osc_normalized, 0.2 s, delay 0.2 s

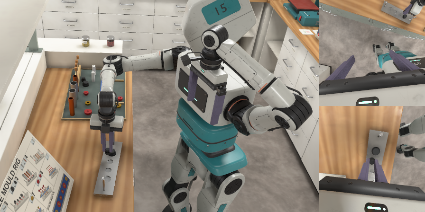R 465 -103 80, 0 0 -100, -86 51 0, 17. L 252 215 455, 0 0 -100, 0 -100 0, 128. Base. Camera 870 970 1169, -41 -69 -60, -88 47 7

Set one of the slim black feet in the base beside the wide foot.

[-0.004, 0.016, -0.030, 0.000, 0.000, 0.000, 1.00, 0.000, 0.000, 0.000, 0.000, 0.000, 0.000, -1.00, 0.000, 0.000, 0.000]
